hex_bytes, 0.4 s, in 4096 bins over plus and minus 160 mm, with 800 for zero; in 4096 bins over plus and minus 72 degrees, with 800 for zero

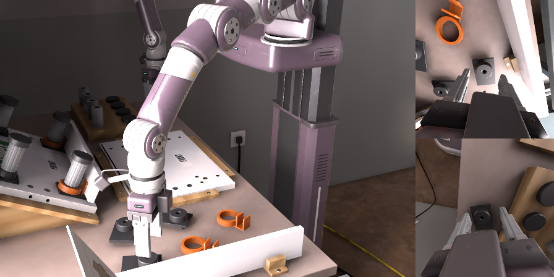R -175 600 1711, 1 100 -1, -68 -1 -73, 62. L -112 598 854, 0 100 0, -22 0 -98, 62. Base. Camera 671, 0 40 92, 100 -1 0

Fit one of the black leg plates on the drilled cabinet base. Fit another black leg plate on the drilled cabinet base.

7AE7848118018047A357180080080080080080057F800800800
